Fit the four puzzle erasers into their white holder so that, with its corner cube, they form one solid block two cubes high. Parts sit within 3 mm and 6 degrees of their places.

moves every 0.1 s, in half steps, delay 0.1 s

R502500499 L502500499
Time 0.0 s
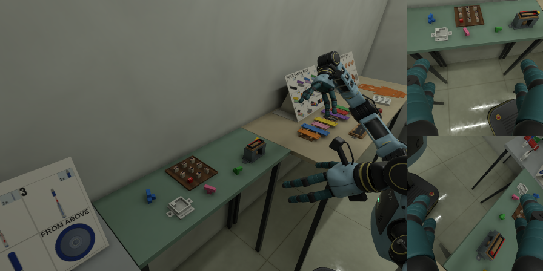C530 R617591475468564430409459504112t519434631i519566631m481566631r481434631e688611507 L569597366457565563581498558112t519566631i519434631m481434631r481566631e612618283

L502498499 B503502495
B510506483
B521511466
B531516451
B538520439
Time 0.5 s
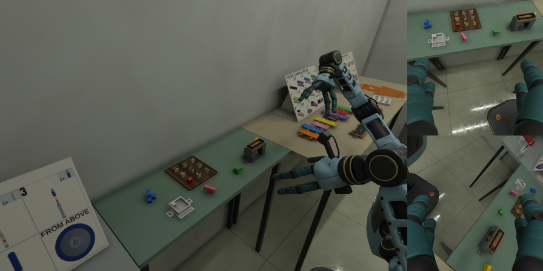C530 R618591480462564433410459512112t519434631i519566631m481566631r481434631e690611507 L560597377462564567586498551112t519566631i519434631m481434631r481566631e595617291

B542522432
R502498499 B544523430
B542522433
B537519440
B529515453
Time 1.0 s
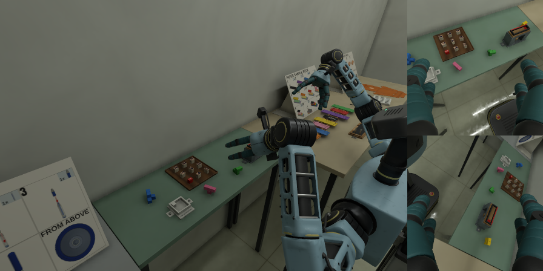C530 R617592497448564444415459533112t519434631i519566631m481566631r481434631e695611504 L536597410480565573596498529112t519566631i519434631m481434631r481566631e550617318

B519511468
B509505485
hold
hold
hold
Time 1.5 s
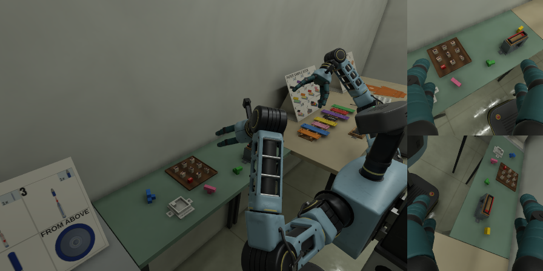C530 R619591500444564447417459538112t519434631i519566631m481566631r481434631e696611504 L533597418484564575597498523112t519566631i519434631m481434631r481566631e541618326

hold
hold
hold
hold
hold
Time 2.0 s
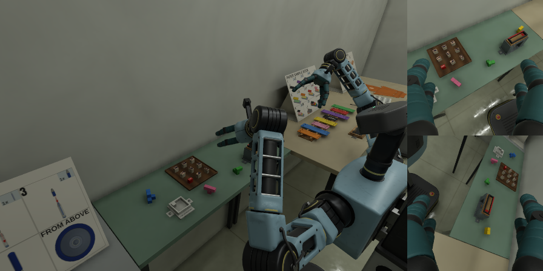C530 R618591501444564447417459538112t519434631i519566631m481566631r481434631e696611504 L533597419484565575597498523112t519566631i519434631m481434631r481566631e541617326

R502496499 L502496499
R502488499e498488501 L502488499e500486500
R502476499e498476501 L502476499e500476500
R501462497e500462500 L502462499e498464501
R502452499e498452501 L502452499e500452500
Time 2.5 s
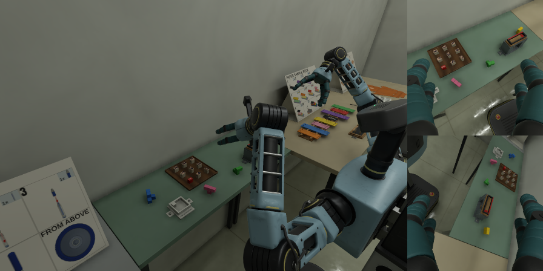C530 R618588501444564447417459538112t519434631i519566631m481566631r481434631e696607504 L533594419484565575597498523112t519566631i519434631m481434631r481566631e541614326

R502442499e497444499 L501442497e502440499
R502432499e493438499 L501432497e506432499
R503432496e493438499 L504432498e506432499
R503438496e496442500 L504438498e504436500
R502444499e498444501 L502444499e500442500
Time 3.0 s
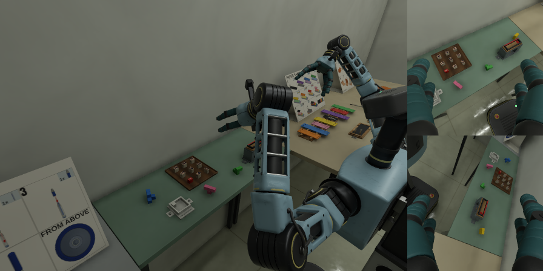C530 R618575501444564447417459538112t519434631i519566631m481566631r481434631e695595504 L533581419484565575597498523112t519566631i519434631m481434631r481566631e542601325

R502446499e500444500 L502444499e498444501
R502444499e500444500 L502442499e498444501
R502442499e500444500 L502442499e500442500
R504440498e498442501 L501442497e500442500
R502440499e498442501 L501440497e500442500
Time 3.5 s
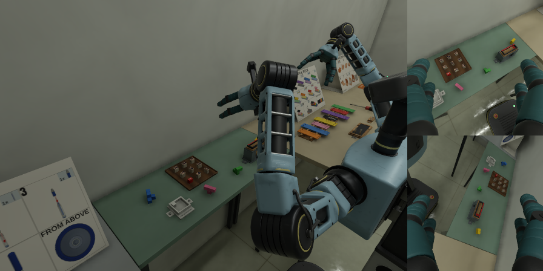C530 R618563501444564447417459538112t519434631i519566631m481566631r481434631e695583504 L533569419484565575597498523112t519566631i519434631m481434631r481566631e542589325

R501442497e500442500 L502440499e500442500
R501442497e499442498 L502440499e500440500
R503444496e500444500 L504444498e500444500
R504444498e500446500 L504446498e500446500
R504446498e500446500 L504446498e500446500
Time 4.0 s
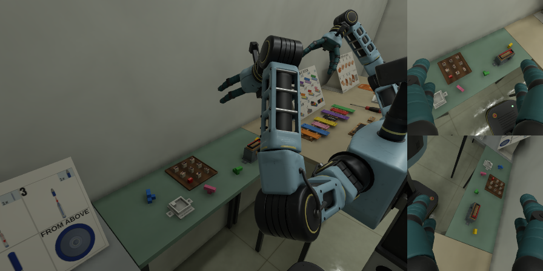C530 R618551501444564447417459538112t519434631i519566631m481566631r481434631e695571504 L533557419484565575597498523112t519566631i519434631m481434631r481566631e542577325

R502446499e498446501 L502446499e500446500
R502446499e500446500 L501446497e498448501
R502446499e498446501 L501446497e498446501
R502444499e498446501 L501444497e500444500
R503442496e498444501 L504442498e500442500
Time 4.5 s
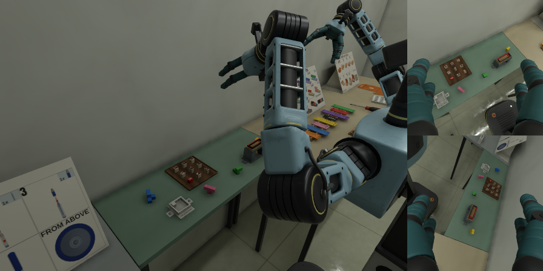C530 R618540501444564447417459538112t519434631i519566631m481566631r481434631e695560504 L532546419484565575597498523112t519566631i519434631m481434631r481566631e542566325

R503442496e500442500 L504442498e500442500
R504448498e503446501 L504446498e496448502
R502456499e505450502 L502456499e492456502
R502468499e505462502 L502466499e492468502
R502478499e503476501 L502480499
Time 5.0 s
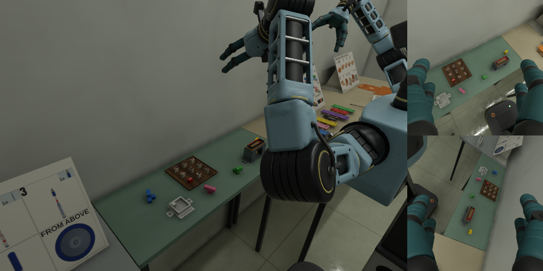C530 R618530501444564447417459538112t519434631i519566631m481566631r481434631e696549504 L533536419484565575597498523112t519566631i519434631m481434631r481566631e541556326

hold
hold
hold
R503498496
hold
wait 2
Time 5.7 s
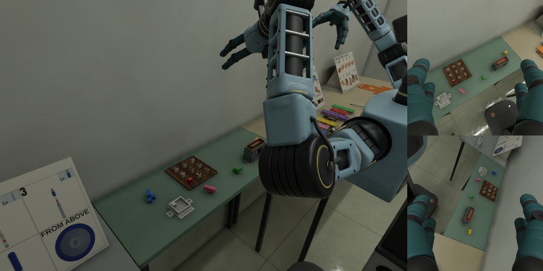C530 R618529501444564447417459538112t519434631i519566631m481566631r481434631e696548504 L533535419484565575597498523112t519566631i519434631m481434631r481566631e541555326

L504498503503500496500
L509498513505500488500
L515498530513500473500
L524496548521498456500
L529494566529496436500
L530488579535494418500
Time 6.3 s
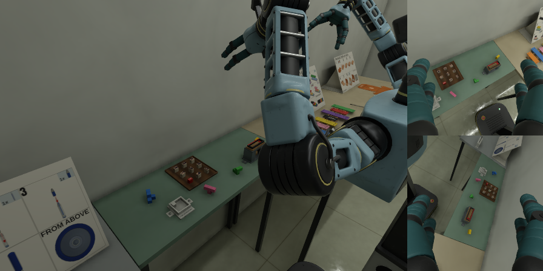C530 R618529501444564447417459538112t519434631i519566631m481566631r481434631e696548504 L535534425494560579595480523112t519566631i519434631m481434631r481566631e540555327

L529480589539490395500
L518468594542484374500
L497460596542478351500
L463456595541472332500e484508517
L419464588541464314500
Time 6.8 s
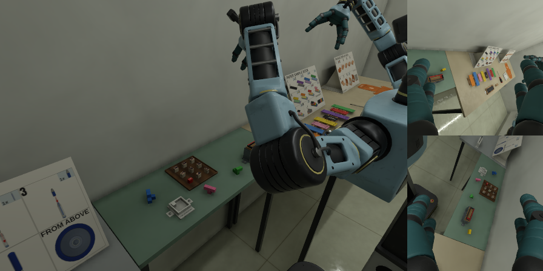C530 R618529501444564447417459538112t519434631i519566631m481566631r481434631e696548504 L539528444522528593545412516112t519566631i519434631m481434631r481566631e537555330

L367484578540454299500
L316518561541446287500
L265558531548436279500
L216590479562424275500
L187614411575412279500e484562504
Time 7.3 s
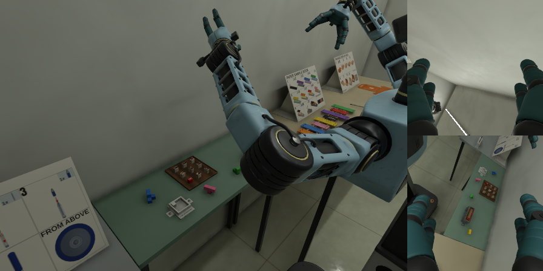C530 R618529501444564447417459538112t519434631i519566631m481566631r481434631e696548504 L505528458488480597418447479112t519566631i519434631m481434631r481566631e533560334

Re498502501 L194642354582406289500e486584498
L237680323579408301500
L305722325570418310500
L379750348564432316500
L446756379568444318500
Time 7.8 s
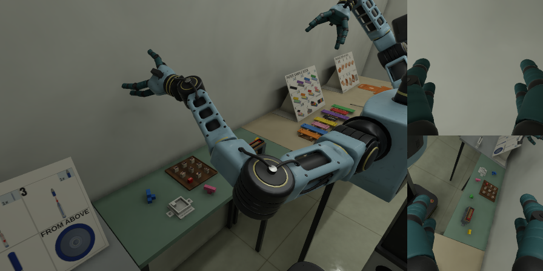C530 R618529501444564447417459538112t519434631i519566631m481566631r481434631e696548504 L448562428420511559472580447112t519566631i519434631m481434631r481566631e532580333

L496740412580450321500e509602518
L523704444591452329500e512604528
L536660473595454345500
L540620495588460364500
L538586510576468388500
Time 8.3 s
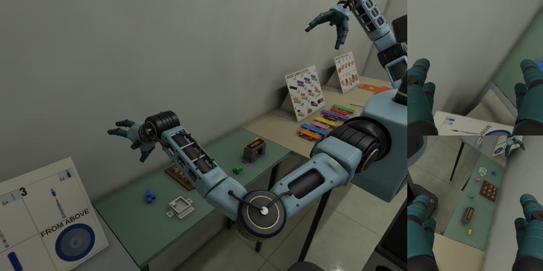C530 R618529501444564447417459538112t519434631i519566631m481566631r481434631e696548504 L447607413450561561581558508112t519566631i519434631m481434631r481566631e534601338

L537562515559476412500
L530540514540484437500e508540530
L521522510525492461500
hold
hold
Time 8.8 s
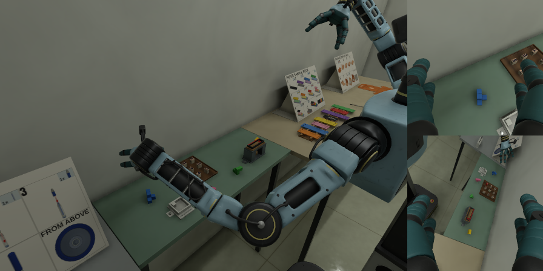C530 R618529501444564447417459538112t519434631i519566631m481566631r481434631e696548504 L453618416473557577595501532112t519566631i519434631m481434631r481566631e536609344

hold
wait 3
L505496497
hold
hold
hold
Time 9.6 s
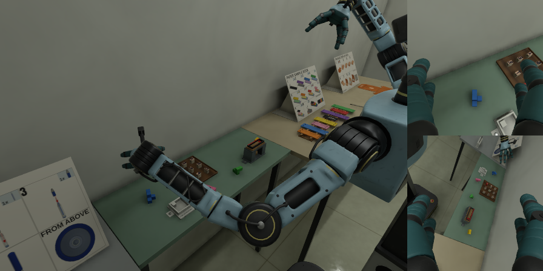C530 R618529501444564447417459538112t519434631i519566631m481566631r481434631e696548504 L454618416473557578595500532112t519566631i519434631m481434631r481566631e536609343

hold
L504510498t500492500i500508500m500508500r500492500
L506526495t500488500i500512500m500512500r500488500
L506554490t500489500i500512500m500512500r500489500
L507580487500498500500t500489500i500511500m500511500r500489500
L505602488t500489500i500511500m500511500r500489500
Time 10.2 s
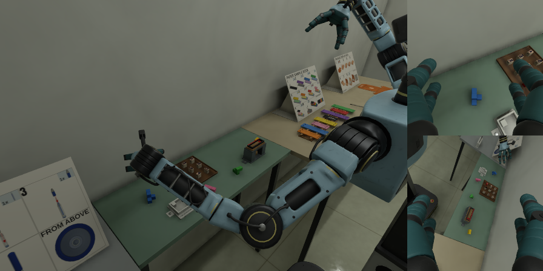C530 R618529501444564447417459538112t519434631i519566631m481566631r481434631e696548504 L454624415473556578595500533093t519554631i519445631m481445631r481555631e538612343

L504612494t500489500i500511500m500511500r500489500
L503602501t500489500i500511500m500511500r500489500
L501584511t500489500i500511500m500511500r500489500
L499558512t500489500i500511500m500511500r500489500
L500538509t500490500i500511500m500511500r500489500
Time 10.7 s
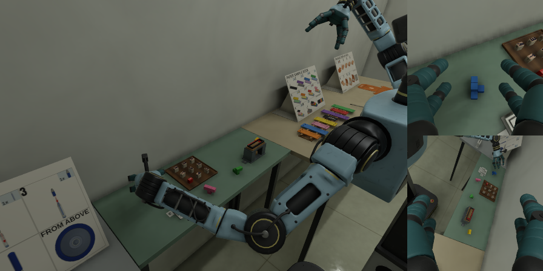C530 R618529501444564447417459538112t519434631i519566631m481566631r481434631e696548504 L454644415473556578594500533060t519537631i519461631m481461631r481539632e542619347

L501520506t500495500i500505500m500505500r500496500
Lt500497500i500505500m500505500r500495500
Lt500497499i500504499m500504499r500495499
Lt500493498i500510498m500510498r500489498
Lt500498499i500503499m500503499r500497499
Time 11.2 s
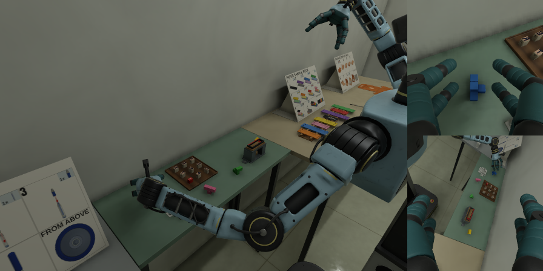C530 R618529501444564447417459538112t519434631i519566631m481566631r481434631e696548504 L454648416473557578594500533042t519529631i519470631m481470631r481530631e542619348

Lt500502500i500499500m500499500r500501500
L501504502t500497501i500503501m500503501r500496501
L499514507t500496501r500496501
L496526511
L494536514t500499500i500502500m500502500r500498500
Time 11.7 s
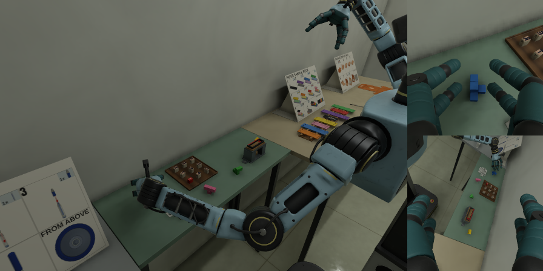C530 R618529501444564447417459538112t519434631i519566631m481566631r481434631e696548504 L454650417473557578594500533032t519524631i519476631m481476631r481524631e541619350

L494538514500502500500t500495499i500508498m500508498r500491498
L497538513t500499500i500501500m500501500r500499500
L499530507t500496499i500507498m500507498r500493498
L502522504t500501501i500499501m500499501r500502501
hold
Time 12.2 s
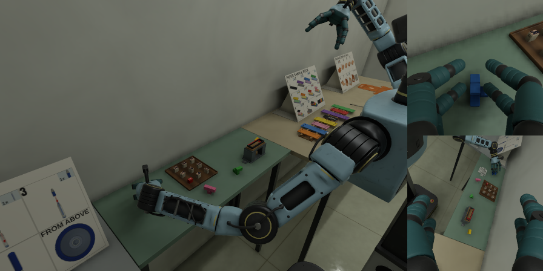C530 R618529501444564447417459538112t519434631i519566631m481566631r481434631e696548504 L452657420474557578595500532023t519520631i519481630m481481630r481518630e540620355

L502504499
L502500499r500502500
Li500499500m500499500
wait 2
Lt500494499i500505500m500505500r500495500
hold
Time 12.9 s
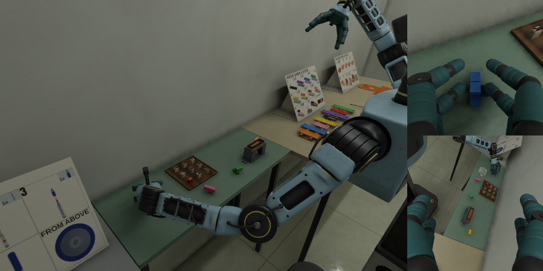C530 R618529501444564447417459538112t519434631i519566631m481566631r481434631e696548504 L452659420474557578595500532027t519522632i519479631m481479631r481521631e540620355

Lt500494500i500505500m500505500
Lt500495500i500505500m500505500r500495500
Lt500495500i500505500m500505500r500495500
Lt500495500i500505500m500505500r500495500
Lt500495500i500505500m500501500r500501500
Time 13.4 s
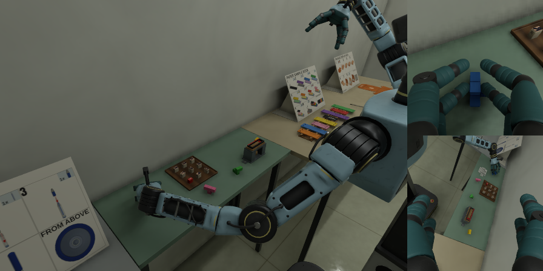C530 R618529501444564447417459538112t519434631i519566631m481566631r481434631e696548504 L452659420474557578595500532010t519512631i519487631m481485632r481515631e540620355

Lt500495500i500505500r500501500
Lt500495500i500505500m500500499
Lt500495500i500505500
Lt500499499i500503498m500505498r500495498
Lt500497498i500507497m500510497r500490497
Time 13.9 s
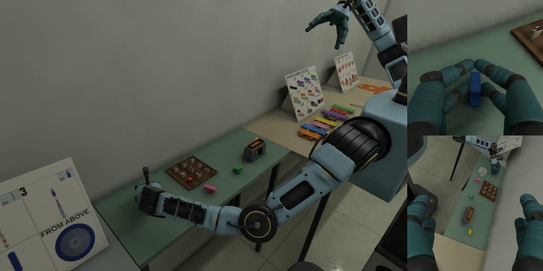C530 R618529501444564447417459538112t519434631i519566631m481566631r481434631e696548504 L452659420474557578595500532000t519506632i519492632m481485631r481516632e540620355

Lt500499498i500504497m500507498r500493498
Lt500498499i500503498r500494498
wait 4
L502494499
L502490499
L502480499
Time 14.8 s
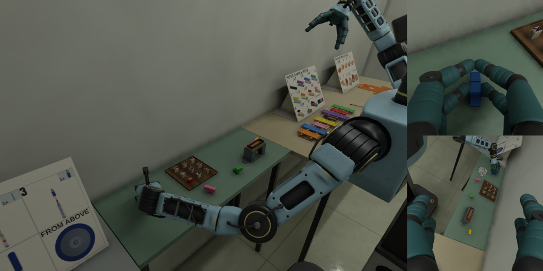C530 R618529501444564447417459538112t519434631i519566631m481566631r481434631e696548504 L452658420474557578595500532000t519506630i519493630m481487631r481515631e540620355

L504470498
L504460498
L504454498
L502456499
L502462499
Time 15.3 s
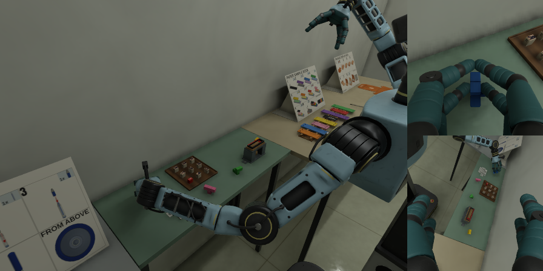C530 R618529501444564447417459538112t519434631i519566631m481566631r481434631e696548504 L452651420473557578595500533000t519506630i519493630m481487631r481515631e540619352

L503472501
hold
hold
hold
hold
L507488496500498500500
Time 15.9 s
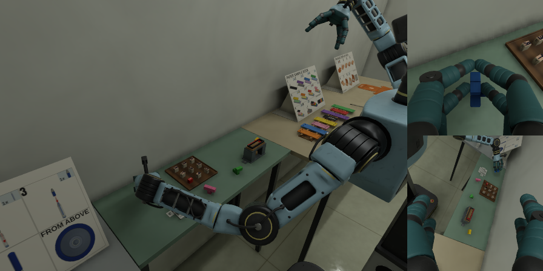C530 R618529501444564447417459538112t519434631i519566631m481566631r481434631e696548504 L452648420474557578595500532000t519506630i519493630m481487631r481515631e540618352

L516478492500492500500
L539472480500482500500
L563472470500472500500
L588480461500464500500
L601488456501458502500
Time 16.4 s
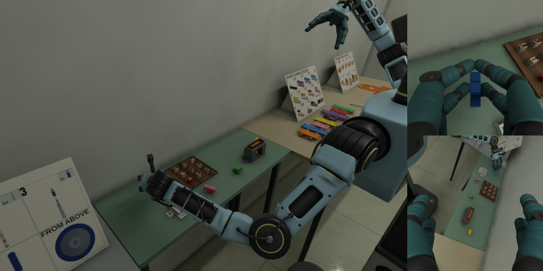C530 R618529501444564447417459538112t519434631i519566631m481566631r481434631e696548504 L460643416463557573589500545000t519506630i519493630m481487631r481515631e549622341

L603502455501456502500
L597514456503458501500
L578530463502466499500
L557540471502474499500
L532542484
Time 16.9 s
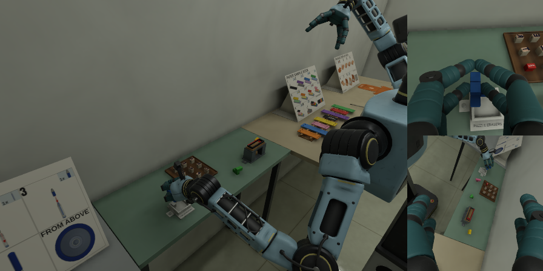C530 R618529501444564447417459538112t519434631i519566631m481566631r481434631e696548504 L478647407444557561573500568000t519506630i519493630m481487631r481515631e572630332

L516534492
hold
L503510496
hold
hold
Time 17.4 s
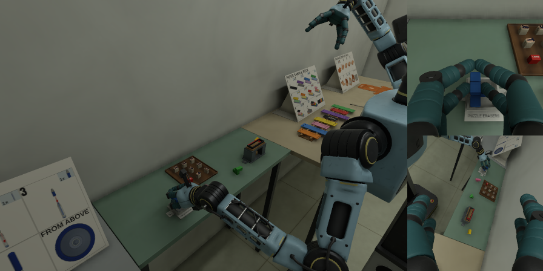C530 R618529501444564447417459538112t519434631i519566631m481566631r481434631e696548504 L480652406442556559572500570000t519506630i519493630m481487631r481515631e575631333

L502498499
hold
hold
hold
L500498500
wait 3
L501500497
L499502498
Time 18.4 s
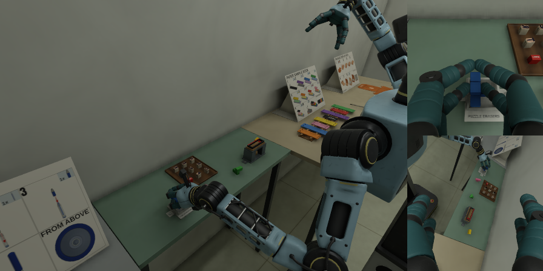C530 R618529501444564447417459538112t519434631i519566631m481566631r481434631e696548504 L480651407442557559572500570000t519506630i519493630m481487631r481515631e575631333

L497506499
L498508501
L500510500e498498496
L502512499
L504514498
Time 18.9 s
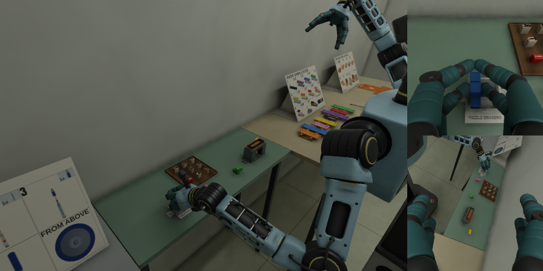C530 R618529501444564447417459538112t519434631i519566631m481566631r481434631e696548504 L479653407442557559572500570000t519506630i519493630m481487631r481515631e575631333

L502514499
L502514499
L501512497
L502512499
hold
